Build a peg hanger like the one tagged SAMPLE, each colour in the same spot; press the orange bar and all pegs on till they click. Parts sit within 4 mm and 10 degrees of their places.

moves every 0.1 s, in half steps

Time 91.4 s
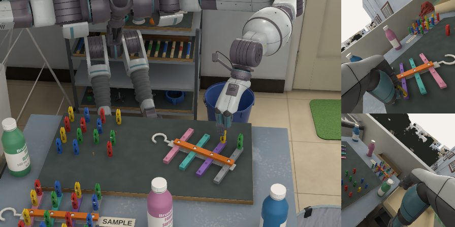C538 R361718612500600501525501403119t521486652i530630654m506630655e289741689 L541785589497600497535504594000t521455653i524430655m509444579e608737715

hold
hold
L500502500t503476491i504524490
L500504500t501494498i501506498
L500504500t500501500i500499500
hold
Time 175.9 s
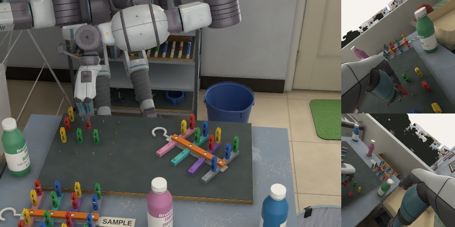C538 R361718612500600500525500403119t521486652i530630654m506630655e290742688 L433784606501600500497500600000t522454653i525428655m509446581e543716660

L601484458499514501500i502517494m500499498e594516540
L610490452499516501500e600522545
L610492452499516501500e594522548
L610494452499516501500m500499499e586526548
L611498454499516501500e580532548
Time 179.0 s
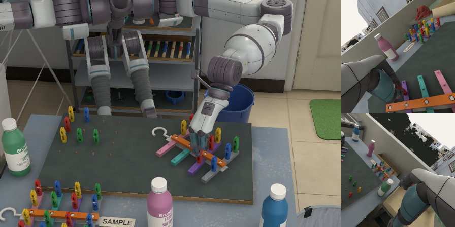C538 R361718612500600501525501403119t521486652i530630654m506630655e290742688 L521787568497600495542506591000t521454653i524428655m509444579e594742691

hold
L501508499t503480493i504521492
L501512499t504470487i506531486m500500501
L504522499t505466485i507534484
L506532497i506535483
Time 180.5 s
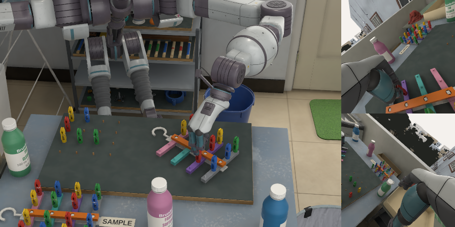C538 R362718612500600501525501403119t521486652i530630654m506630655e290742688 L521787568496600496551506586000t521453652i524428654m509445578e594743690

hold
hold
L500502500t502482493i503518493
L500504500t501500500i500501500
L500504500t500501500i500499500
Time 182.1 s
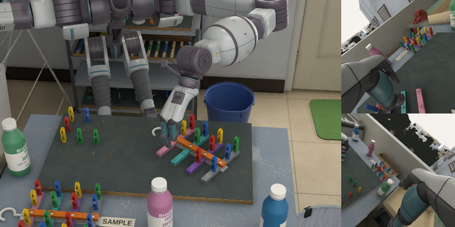C538 R361718612500600501525501403119t521486652i530630654m506630655e290742688 L497781576498600496536504593018t521469653i523415654m509445588e588733685

L391498534501478499500e448462458
L391500534503478500500m500500503e444464457
L389500532503478500500m500500503e434464452
L389500532503478497500e424466448
L391502534503478497500e420468449
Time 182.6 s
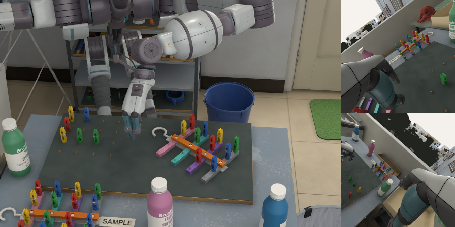C538 R362718612500600501525501403119t521486652i530630654m506630655e290742688 L468781585500600498515502599018t521469653i523415654m509446592e571723673

L392504532501478499500e416472451
L396506531501480499500e413476453
L408506528503482500500e416480459
L428508523503484500500e431484469
L449508516501488499500
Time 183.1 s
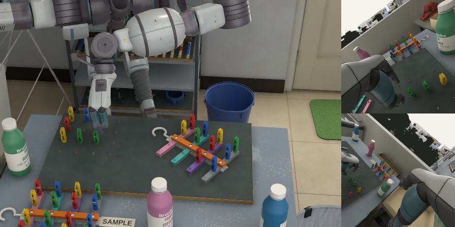C538 R361718612500600501525501403119t521486652i530630654m506630655e290742688 L442783593500600500496500600018t521469653i523415654m508446593e549717662

L474504508
L493502501
hold
hold
L500516500t501499500
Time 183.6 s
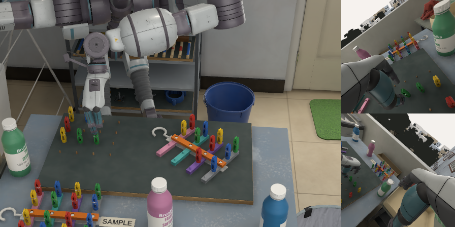C538 R362718612500600501525501403119t521486652i530630654m506630655e290742688 L439784594501600500494500600018t521469653i523415654m508446593e546717660

L499532501t500496500i500504500
L500532500
L500522500t500496500
L500510500t500497500i500504500
L500502500499500501500t500497500
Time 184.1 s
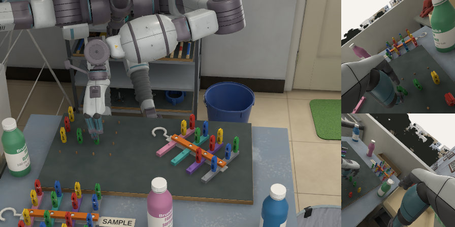C538 R362718611500600501525501403119t521486652i530630654m506630655e290742688 L439790594501600501494500600011t521464653i523419655m508446593e546721659

L500500500t500497500i500504500
Lt500497500i501504500
Lt500497500i501504500
Lt500497500i501504500
Lt500497500i500504500
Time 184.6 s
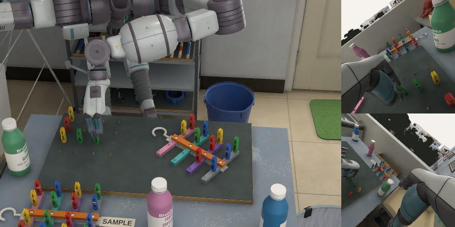C538 R362718612500600501525501403119t521486652i530630654m506630655e290742688 L439790594500600500494500600004t522460653i524425655m508445593e546721659

Lt500497500i500504500
Lt500497500i500504500
Lt499500500i500501500
Lt500494498i501507498m500500498
Lt501487496i502513495m500501496
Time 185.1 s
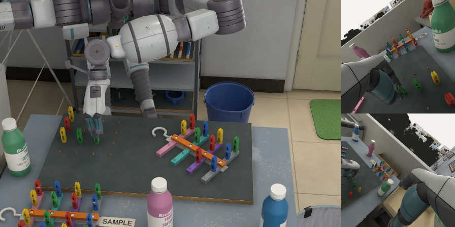C538 R362718612500600501525501403119t521486652i530630654m506630655e290742688 L439790594500600500494500600001t521458653i524428655m508445592e546721659

Lt502483495i503516494
Lm500500496
Lt502483495m500500496
Lt502484495m500500496
L500494500m500500496
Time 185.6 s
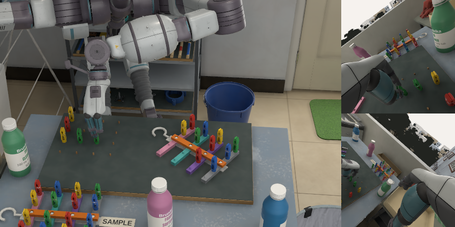C538 R362718612500600501525501403119t521486652i530630654m506630655e290742688 L439790594500600500494500600000t522456653i525430654m508446586e546721659

L500482500i502516494m500500496e500484506
L511472497500504500500
L540468492500510500500m500500496
L572474486500516500500
L597482479499522501500e590512547
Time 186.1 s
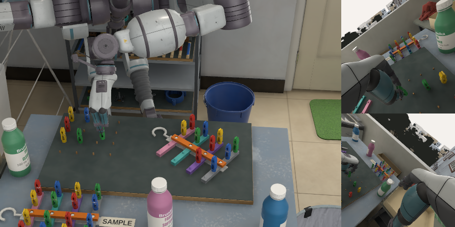C538 R361718612500600501525500403119t521486652i530630654m506630655e289742688 L446783592501600500501500600000t521456653i524430654m509446580e554719664

L609490475499526501500m500498498e598518555
L612492475499526501500e592526555
L611496476499526501500e587534555
L609498475499526501500e580532556
L609502475499526501500
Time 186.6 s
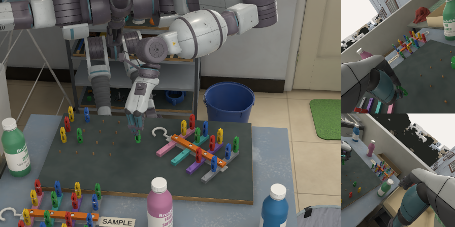C538 R361718612500600500525500403119t521486652i530630654m506630655e289742688 L476781585500600498525502597000t521456653i524430654m509444578e578726678

L609502475499526501500
L609502475499524501500e553534546
L602504476497522500500e545534540
L588506482497520500500e535532533
L567510485499516501500e524526522
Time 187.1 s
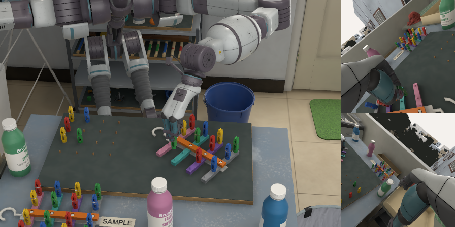C538 R362718612500600500525500403119t521486652i530630654m506630655e289742688 L504782579499600496546504589000t521456653i524430654m509444578e592736690

L544508488499510501500e514516517
L520502495e507506504
hold
hold
hold
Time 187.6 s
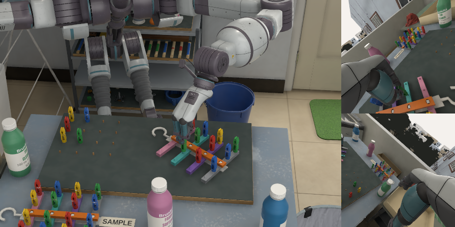C538 R361718612500600501525501403119t521486652i530630654m506630655e290742688 L509783577498600496550505586000t521456653i524430654m509444578e594738692

L497504500503500500500
L497508500506500500500
L497516500
L499520499
L500514500
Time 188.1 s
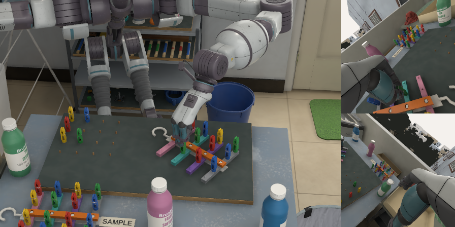C538 R361718612500600501525501403119t521486652i530630654m506630655e290742688 L509786577498600498550503587000t521456653i524430654m509444578e594739691

hold
hold
hold
L500508500t503480493i503519493m500501501
L501512499t505469487i506529486
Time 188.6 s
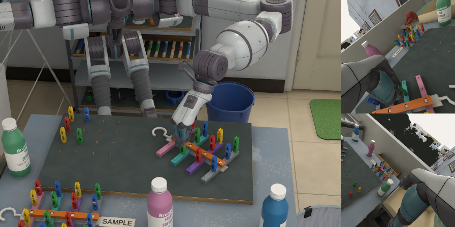C538 R361718612500600501525501403119t521486652i530630654m506630655e290742688 L509787577498600498550503587000t521456653i524430654m509444578e594739691

L504522499t505466485i506532484
L506530497i507534484
L504532499t506467485
L504528499t504467485i506534483
L501510499e497494497
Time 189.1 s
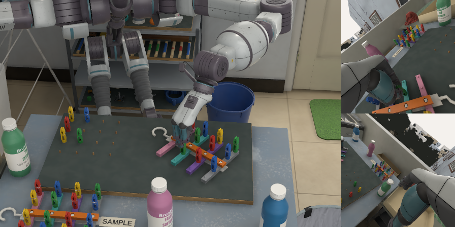C538 R361718612500600500525500403119t521486652i530630654m506630655e289742688 L509787577497600497550504586000t521454652i524429655m509445579e594741691

L499494499e497484500
L497492500e497488500
Le497496497
hold
L500496500
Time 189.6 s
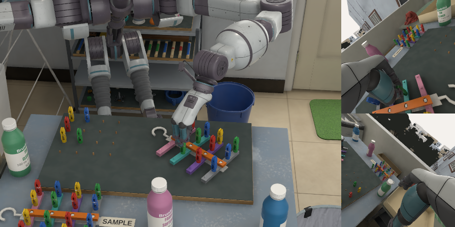C538 R362718612500600501525501403119t521486652i530630654m506630655e290742688 L509786577498600498550503587000t521454652i525429655m509445579e594739691

hold
hold
hold
hold
L500502500t503482494i503518493
L500504500t501500500i500501500
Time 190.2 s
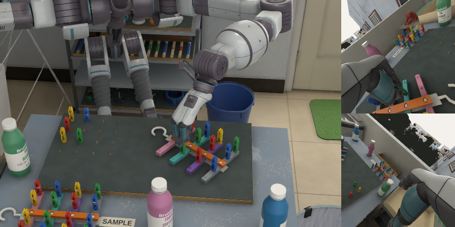C538 R362718612500600501525501403119t521486652i530630654m506630655e290742688 L509786577498600498550503587000t521455652i526429655m509445579e594739691

L500504500t500501500i499500500
Li499499500
L501500501t500500499
L501494501i500499499
L500484500t500504499i499496499m500500501
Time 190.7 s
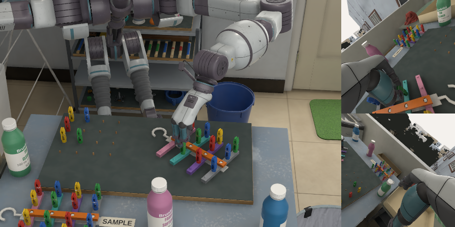C538 R362718612500600501525501403119t521486652i530630654m506630655e290742688 L509786577498600498550503587001t521457652i525426655m509445579e594739691

L494476500t500509500i498491499m500501506
L467478507501496499500t501512501i498488500m500503506
L436486512501490499500t501508501i499492500m500501509
L408492517500484500500i499497501e467462471
L391496520500480500500m500499505
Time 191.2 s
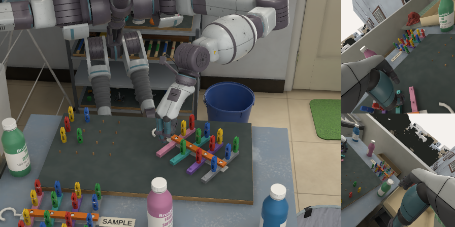C538 R362718612500600501525501403119t521486652i530630654m506630655e290742688 L494782580498600499542502591017t521468653i523415655m509446589e589733687

L385496522500480497500m500500503
L387498521501480499500m500500503e440468450
L387498521500480500500m500499502e436466451
L387498521500480500500e426462449
L388500522501480499500e419466448
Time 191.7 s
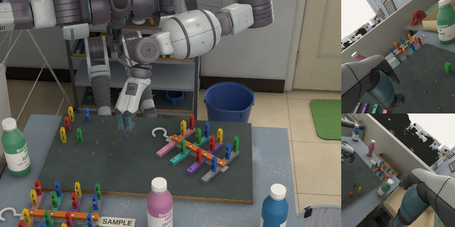C538 R362718612500600501525501403119t521486652i530630654m506630655e290742688 L463781586499600499523501597017t521469653i523416655m509446592e572724674

L387502521501480499500e415470449
L387502521501480499500e406474449
L387502521500480497500e400476452
L387502521499480499500e393474456
L387504521500482500500e390476462
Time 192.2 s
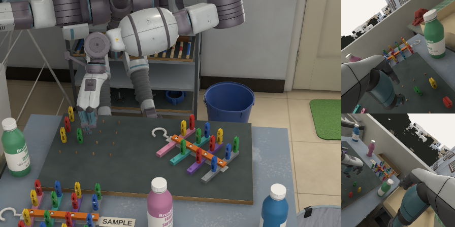C538 R362718612500600501525501403119t521486652i530630654m506630655e290742688 L432782592500600500504500600017t521469653i523416655m509446593e546716661

L392504521500482500500e392484466
L404508518501484499500e397490472
L425508514500488500500e417492480
L449508511500490500500
L474504505
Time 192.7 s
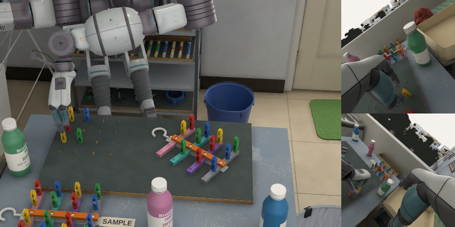C538 R361718612500600501525501403119t521486652i530630654m506630655e290742688 L411784597501600501492499600017t521469653i523416655m509446593e522713654

hold
hold
hold
L500518500i500503500
L500534500t500497501i501507500
